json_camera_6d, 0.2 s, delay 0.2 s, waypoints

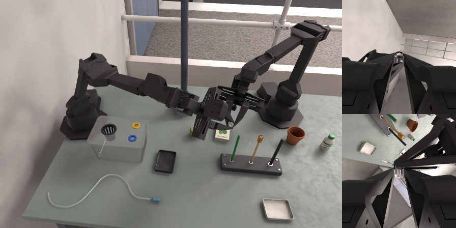R 177 32 717, 85 37 37, 35 -93 12, 15. L 182 28 732, -37 83 -42, 93 33 -18, 15. Camera 808, 1 -73 -68
{"right": {"position": [0.177, 0.032, 0.717], "rotation": [-0.392, -0.026, 0.920, 0.352, -0.928, 0.123], "gripper": 0.015}, "left": {"position": [0.182, 0.028, 0.732], "rotation": [0.007, 0.459, 0.888, 0.929, 0.326, -0.175], "gripper": 0.015}}

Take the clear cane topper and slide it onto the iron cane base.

{"right": {"position": [0.177, 0.032, 0.717], "rotation": [-0.393, -0.027, 0.919, 0.351, -0.928, 0.123], "gripper": 0.010}, "left": {"position": [0.182, 0.028, 0.733], "rotation": [0.004, 0.456, 0.890, 0.930, 0.326, -0.172], "gripper": 0.033}}
